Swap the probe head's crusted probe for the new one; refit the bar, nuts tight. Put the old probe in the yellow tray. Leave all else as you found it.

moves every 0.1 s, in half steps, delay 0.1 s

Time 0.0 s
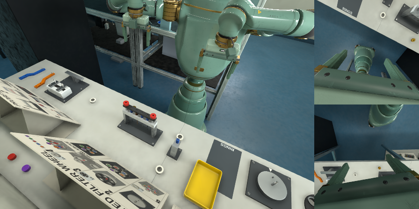C546 R477596450500600500596500472110e442569508 L561596389500600501404500528110e631547402

hold
B501500500
B503499498
R500500500 L500500500 B506497496
B509496495
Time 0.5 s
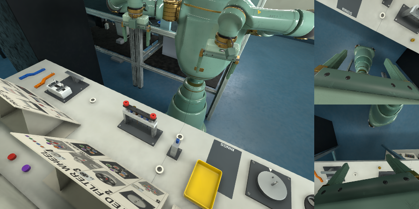C546 R476596450500600499596500472110e441569507 L559596388500600501404500528110e630547400

R498500499 B512495494
B515493492
B517492490
B519491489
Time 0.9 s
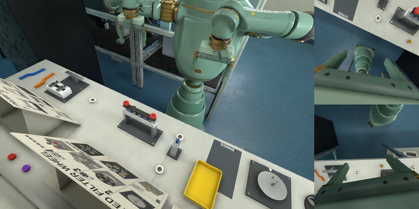C546 R470596447500600500595500469110e437569505 L552596383500600501405500531110e623547394

B522490488
B524490487
B525489486
B526488485
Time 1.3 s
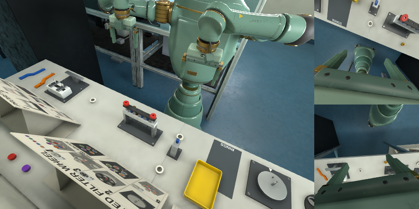C546 R461596443500600500594500466110e429569503 L540596376500600501406500535110e611547384

B527488485
B527487485
B528487484
B528488484
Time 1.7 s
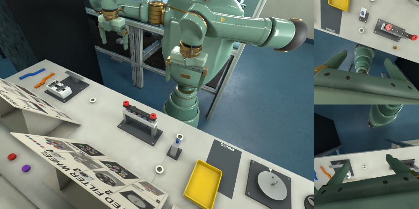C546 R449596439500600500592500461110e421569500 L524596368500600501408500539110e596547373

B527488485
B526488486
B526488486
B524489486
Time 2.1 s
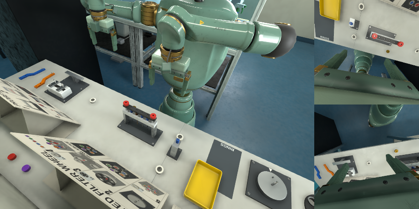C546 R437596435500600500590500457110e412569498 L510596361500600501410500543110e582547363

B523490487
B521491489
B518492490
B516492491
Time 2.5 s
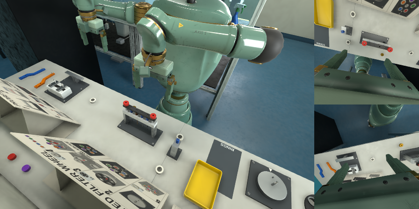C546 R428597433500600500589500454110e405569496 L498596356500600501411500546110e570547355

B513494493
B510496494
B507497496
B504498498
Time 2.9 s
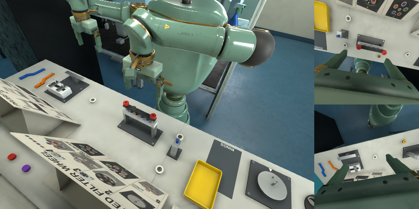C546 R424597432500600500588500452110e402569496 L492596354500600501412500548110e564547352

hold
hold
hold
hold
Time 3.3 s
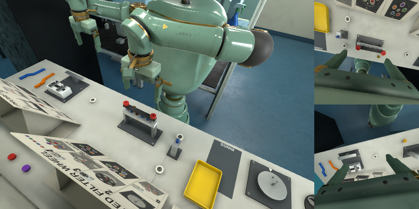C546 R423596432500600500588500452110e401569496 L491596354500600501412500548110e563547351

hold
hold
hold
R502500501e501496503 L502500501e500498500
Re502492505 Le500496500
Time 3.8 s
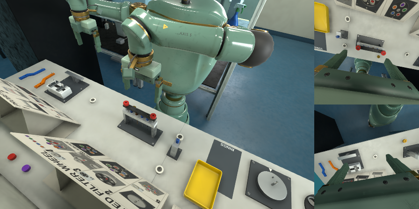C546 R423597432500600500588500452110e401569496 L492596354500600501412500548110e563547351

Re501488507 L500502500e500494500
R499502502e503484508 Le500492500
Re503480510 Le500490500
R502500501e503480508 Le500490500
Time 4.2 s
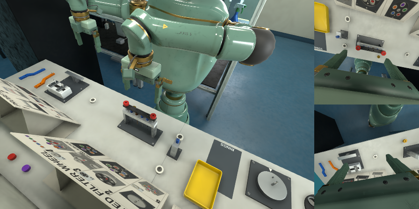C546 R423597432500600500588500452110e402565497 L491596354500600501412500548110e563545351

Re503480508 Le500490500
Re503478508 Le500486500
Re504474510 Le502486501
Re504470510 Le502484501
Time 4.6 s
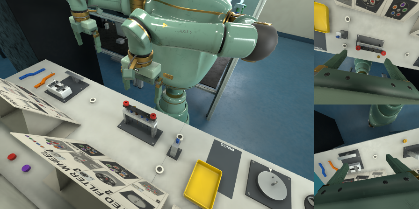C546 R423597432500600500588500452110e403560499 L492597354501600501412500548110e563542352

Re504470510 L500498500e501484503
Re503472508 Le500486500
R499498502e505474509 Le500488500
Re505472509 Le501488503
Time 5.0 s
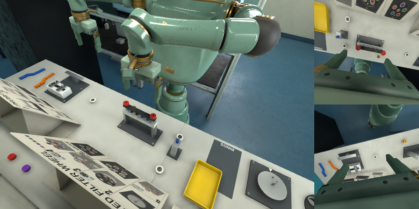C546 R423597432500600500588500452110e404554501 L491597354501600501412500548110e563539352

Re504468506 Le501484503
R502498501e503476503 Le501486503
Re502482501 L500498500
hold
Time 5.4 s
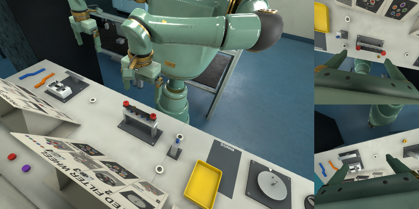C546 R423597432500600500588500452110e404548502 L492597354501600501412500548110e563536353

hold
hold
hold
hold
